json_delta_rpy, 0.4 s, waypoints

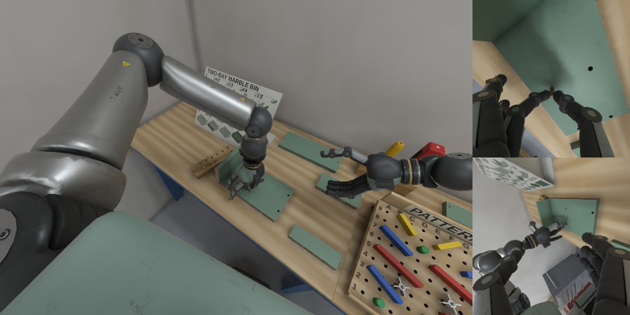R 496 -87 229, -2 86 -50, -23 -49 -84, 97, tips 0 -58 145, 23 57 147, 0 57 147, -23 57 147. L 450 134 53, 0 1 -100, 67 -74 -1, 3, tips 0 12 145, 23 -77 145, 0 -9 147, -23 -78 145. Base. Camera 124 32 637, 57 28 -77, 43 -90 0

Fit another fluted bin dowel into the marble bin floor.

{"right": {"position": {"x": -0.1, "y": 0.0, "z": 0.0}, "rotation": {"roll": 0.0, "pitch": 0.4, "yaw": -0.1}, "grip": 0.78, "thumb": {"thumb_x": 0.0, "thumb_y": -1.1, "thumb_z": -0.2}, "index": {"index_x": 0.0, "index_y": 0.4, "index_z": -0.1}, "middle": {"middle_x": 0.0, "middle_y": 0.4, "middle_z": 0.0}, "ring": {"ring_x": 0.0, "ring_y": 0.4, "ring_z": -0.1}}, "left": {"position": {"x": -0.5, "y": -0.4, "z": -2.4}, "grip": 0.00, "thumb": {"thumb_x": 0.0, "thumb_y": -6.5, "thumb_z": -2.6}, "index": {"index_x": 0.0, "index_y": -0.6, "index_z": -0.3}, "middle": {"middle_x": 0.0, "middle_y": 10.8, "middle_z": -4.8}, "ring": {"ring_x": 0.0, "ring_y": 0.1, "ring_z": 0.1}}, "base": {"forward": 0.2, "left": 0.6, "turn_left": 0.0}}
